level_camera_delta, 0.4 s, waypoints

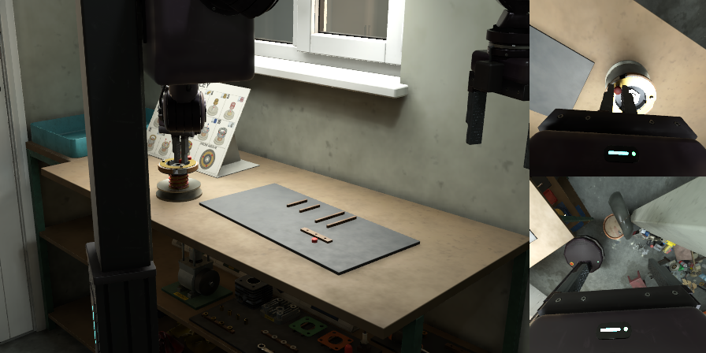R 316 239 857, 0 100 0, 33 0 -94, 110. L -235 543 1815, 0 100 0, -91 0 43, 13. Base. Camera 1466, 0 31 95, 100 0 0

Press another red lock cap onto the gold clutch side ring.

R500500500500500500500 L500510500500500500487 B500500500
